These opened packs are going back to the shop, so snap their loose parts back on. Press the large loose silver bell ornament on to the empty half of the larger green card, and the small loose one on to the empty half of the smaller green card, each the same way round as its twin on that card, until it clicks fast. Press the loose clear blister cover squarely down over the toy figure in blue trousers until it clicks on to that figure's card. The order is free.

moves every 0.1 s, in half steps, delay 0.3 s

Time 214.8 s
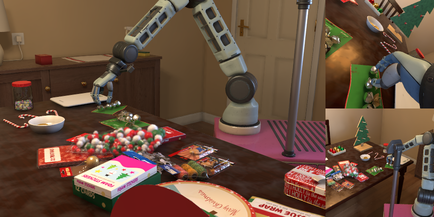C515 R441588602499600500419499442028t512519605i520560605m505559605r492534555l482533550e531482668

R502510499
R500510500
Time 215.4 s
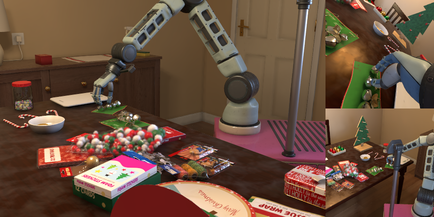C515 R441588602498600499426498433029t512518605i520559605m505559605r492534555l482533550e528485677

R503522503
Rt501503500i500502501
hold
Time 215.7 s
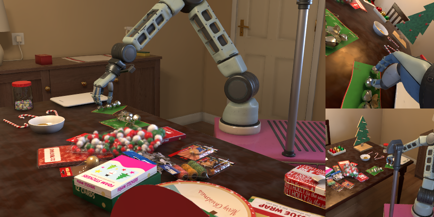C515 R441588602498600499426498433029t512518604i520559605m505559605r492534555l482533550e528485677

hold
R504496502t501504500
R504468502t501499500i500508501m500505500
R508440501t500494500i500508500m500507500
R514424504t500496500i500502500m500503500
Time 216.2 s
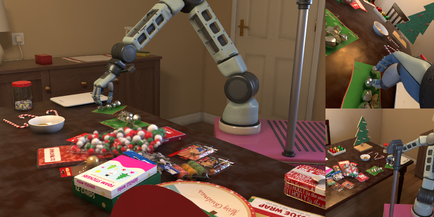C515 R441588602498600499426498433029t512518604i520559605m505559605r492534555l482533550e528485677

R521424506t500489500i500507499m500508500
R526428507t500495500i500502500m500503500
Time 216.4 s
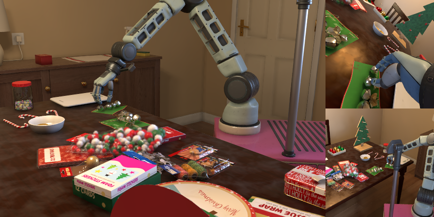C515 R441586603499600499426498433029t513520604i520562606m505561605r492534555l482533550e529485678

R523440507t500489500i500510500m500511500
R519450505t500497500i500502500m500503500
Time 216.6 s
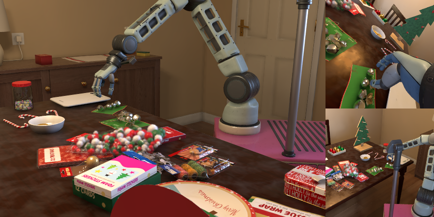C515 R443578603499600499426498433038t513515604i520566606m505565605r492534555l482533550e534483680

R514464504t500490500i500509500m500510500
R510476502t500485499i500512500m500515500
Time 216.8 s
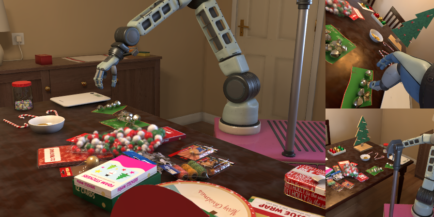C515 R445570604498600499426498433046t513510605i520569605m505569605r492534555l482533550e539480681

R506488501t500484499i500512500m500515500
Ri500509498
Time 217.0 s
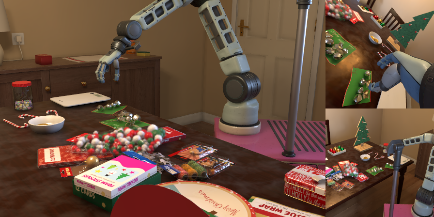C515 R447565605499600499426498433055t513506605i520573606m505573605r492534555l482533550e543479682

R502496499
hold
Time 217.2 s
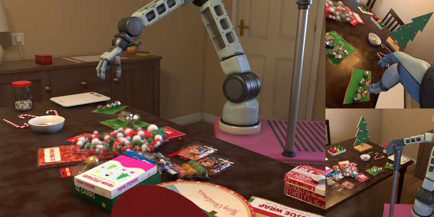C515 R448563605499600499426498433068t513499605i520580606m505580606r492534555l482533550e545478682

hold
hold
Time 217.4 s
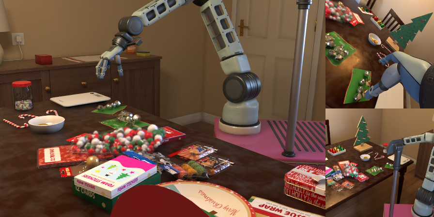C515 R448562605499600499426498433081t513490603i520586605m505588606r492534555l482533550e545478682

hold
hold
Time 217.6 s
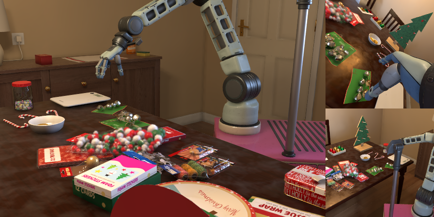C515 R448562605499600499426498433081t513489603i520586605m505589605r492534555l482533550e545478682

hold
hold
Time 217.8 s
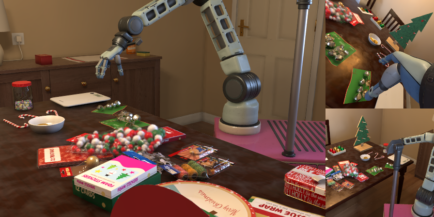C515 R448562605499600499426498433081t513489603i520586605m505589605r492534555l482533550e545478682

hold
hold
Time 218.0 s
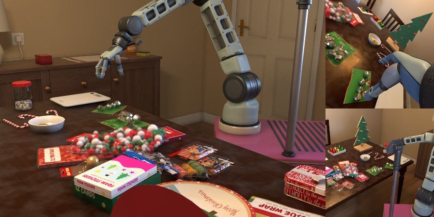C515 R448562605499600499426498433081t513489603i520586605m505589605r492534555l482533550e545478682

hold
hold
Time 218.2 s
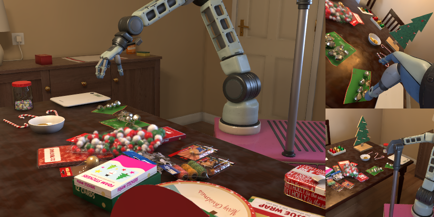C515 R448562605499600499426498433081t513489603i520586605m505589605r492534555l482533550e545478682

done
